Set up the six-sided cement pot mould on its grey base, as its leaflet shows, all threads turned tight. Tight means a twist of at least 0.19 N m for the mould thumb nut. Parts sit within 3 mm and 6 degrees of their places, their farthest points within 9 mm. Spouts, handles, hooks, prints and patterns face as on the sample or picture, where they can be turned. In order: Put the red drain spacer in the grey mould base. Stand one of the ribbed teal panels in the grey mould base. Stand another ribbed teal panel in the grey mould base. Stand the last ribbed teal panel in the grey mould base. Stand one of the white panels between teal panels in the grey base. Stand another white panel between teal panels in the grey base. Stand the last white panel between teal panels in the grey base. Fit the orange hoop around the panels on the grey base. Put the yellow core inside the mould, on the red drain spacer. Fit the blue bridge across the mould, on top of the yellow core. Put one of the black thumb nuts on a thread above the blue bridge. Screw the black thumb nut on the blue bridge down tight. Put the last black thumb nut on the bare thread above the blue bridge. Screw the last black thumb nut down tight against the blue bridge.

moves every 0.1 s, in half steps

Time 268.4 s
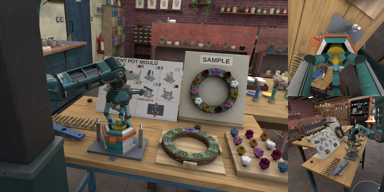C522 R477602432498600502479502402021t500481652i516509652m483510653e422548374

Rt500486501i512507500m488507500
Rt500483500i515509500m485508499
Rt500487500i512507500m488507500
hold
Ri504502500
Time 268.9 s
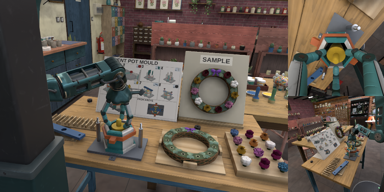C522 R477602432498600502479502402060t500461652i533519652m467519652e422548374

hold
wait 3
R500498500
hold
R500490500
R498478500500498500500
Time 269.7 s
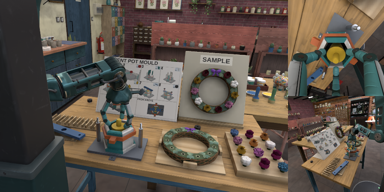C522 R477602432498600502479502402063t500460652i534520652m466520652e422548374

R483458506500492500500
R460438515498486500500
R428438526494474501500
R400454537490464502500
R382476541488458503500
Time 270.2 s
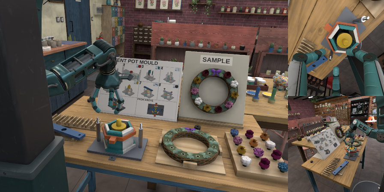C522 R464589437498600498496498400063t500460652i534520652m466520652e424548371

R373490545493454504500
R371498545498452502500
R371502545506452501500
R376514542511456502500
R387530537511460502500
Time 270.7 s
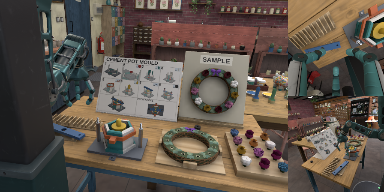C522 R432588448500600497537497407063t500460652i534520652m466520652e434548370

R407552531507466503500
R430570526502474502500
R457580518502484502500
R475584510502492502500
R488578503
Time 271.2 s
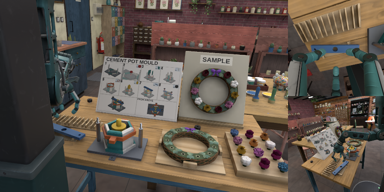C522 R415606453501600500555499416063t500460652i534520652m466520652e436549374

R496566501
R500550500500500502500
R500532502
R500516502
hold
